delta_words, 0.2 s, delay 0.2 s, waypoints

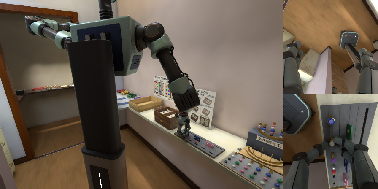R 273 528 827, 5 100 3, 85 -6 52, 12, tips 0 -15 145, 12 14 147, -12 14 147. L -524 -43 1198, 0 100 0, 95 0 -31, 126, tips 0 75 145, 12 -74 147, -12 -74 147. Base. Camera 569, -1 26 97, 100 5 0

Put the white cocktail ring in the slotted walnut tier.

R down 4 away 1 tipaway 0 close 1t500501500i500500500m500500500 L right 0 tipaway 0 B500500500
